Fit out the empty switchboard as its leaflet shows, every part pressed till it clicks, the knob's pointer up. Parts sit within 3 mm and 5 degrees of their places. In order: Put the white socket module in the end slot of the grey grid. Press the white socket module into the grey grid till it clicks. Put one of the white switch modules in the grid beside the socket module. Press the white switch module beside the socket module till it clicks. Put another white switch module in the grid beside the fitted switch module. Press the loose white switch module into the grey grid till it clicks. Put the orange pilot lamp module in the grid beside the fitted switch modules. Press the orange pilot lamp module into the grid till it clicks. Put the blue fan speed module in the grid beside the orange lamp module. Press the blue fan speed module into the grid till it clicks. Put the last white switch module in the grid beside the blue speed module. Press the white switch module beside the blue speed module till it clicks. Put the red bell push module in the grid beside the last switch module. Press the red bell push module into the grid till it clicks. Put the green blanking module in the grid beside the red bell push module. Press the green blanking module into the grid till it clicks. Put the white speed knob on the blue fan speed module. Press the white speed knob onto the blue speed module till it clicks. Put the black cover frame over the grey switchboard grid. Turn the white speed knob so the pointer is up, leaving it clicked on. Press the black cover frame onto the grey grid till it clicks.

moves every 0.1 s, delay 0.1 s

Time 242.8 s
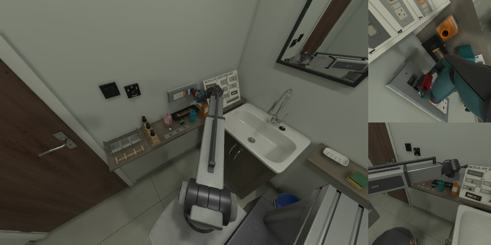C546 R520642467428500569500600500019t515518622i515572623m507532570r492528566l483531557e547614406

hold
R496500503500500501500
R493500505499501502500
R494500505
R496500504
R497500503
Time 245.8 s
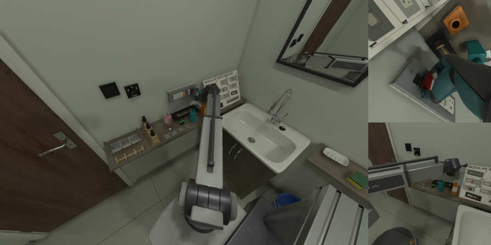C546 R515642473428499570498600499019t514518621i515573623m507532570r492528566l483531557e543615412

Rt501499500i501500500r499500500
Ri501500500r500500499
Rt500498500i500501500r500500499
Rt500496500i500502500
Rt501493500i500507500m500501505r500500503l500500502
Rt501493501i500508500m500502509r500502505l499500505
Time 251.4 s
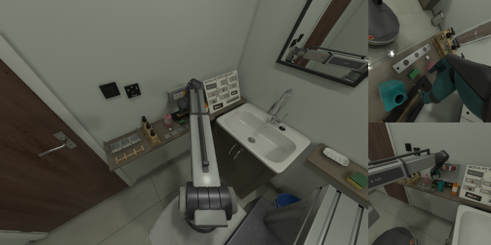C546 R498661435499595531427521435034t515511622i515584623m506536586r492531578l482532570e516608415

R487527493484507495500
R491526496487506495500
R495522499491504496500
R498514500495502498500
R499506500
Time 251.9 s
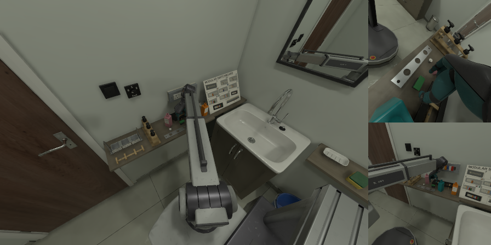C546 R494674431510599508422513439034t515511622i515584623m506536586r492531578l482532570e508620422

hold
hold
hold
R501507501498500503500
R502513501495501506500
R502517501494501507500
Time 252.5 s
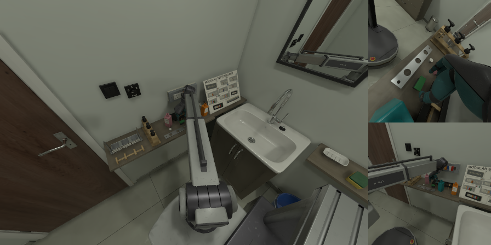C546 R494676431508599507421511439034t515511622i515584623m506536586r492531578l482532570e509622423

R501517501496501506500
R500517500498500504500
R500514500
R500509500499500500500
hold
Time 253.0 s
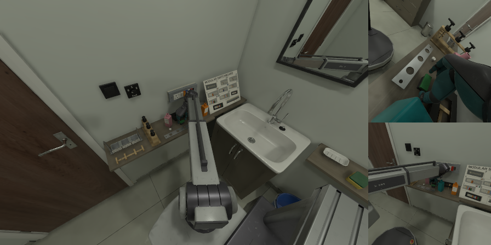C546 R494685431500600500420500440034t515511622i515584623m506536586r492531578l482532570e513632426

hold
hold
R499501501t500503500i500494500
R499502501t500504500i500493500
Ri500494500
Rt499503500i499494500
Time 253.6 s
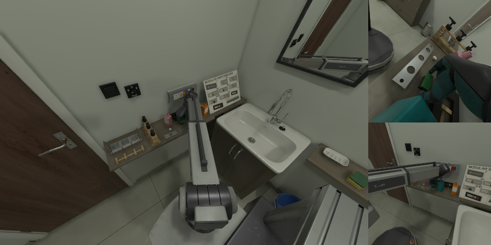C546 R494686431500600500420500440029t516513622i516579623m506536586r492531578l482532570e513633426

Ri499495500
Rt500502500
Rt500499500i501500500
R500498500501500500500t501506499i501493500m500500499r500500499l501500500
R500486500505499501500t501514497i502485498m500498496r500499496l501499497
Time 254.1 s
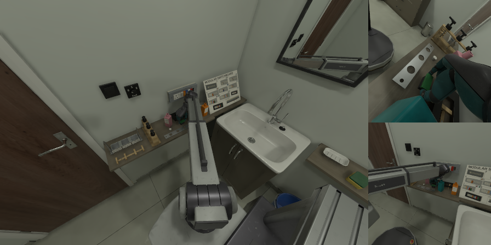C546 R494686431500600500420500440025t515515622i515574623m506536586r492531578l482532570e513633426

R500472499509498502500t501519495i502479496l502499496
R502464499513496503500i502481496m500498496r500499496
R504463501516495504500t501522495i502478496m500498496r500499496l502499496
R505467503517494504500t502523495m500499496r500499496l501499496
R506472503517493504500t502522495m500499496r500499496l501499496
